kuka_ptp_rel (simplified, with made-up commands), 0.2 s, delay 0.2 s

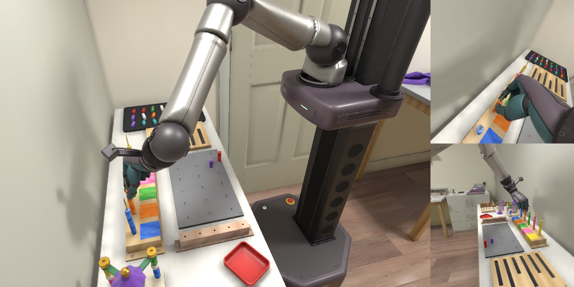R joints -7 67 35 69 96 -71 -27, 682 165 110, 34 8 -94, 22 -98 0, 2, tips 15 34 125, 16 58 126, 7 44 68, -10 42 60, -22 41 55. Torso joints 755. Base. Camera 614 699 611, -23 -78 -59, -96 29 -1

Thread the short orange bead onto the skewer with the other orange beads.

GRIP(14.7)
SET_thumb({thumb_x 0.0, thumb_y -5.1, thumb_z 0.6})
SET_index({index_x -0.9, index_y 6.0, index_z 0.0})
SET_middle({middle_x 0.0, middle_y 0.0, middle_z 2.4})
SET_ring({ring_x 0.4, ring_y 0.0, ring_z 2.5})
SET_little({little_x -0.4, little_y 0.0, little_z 1.3})
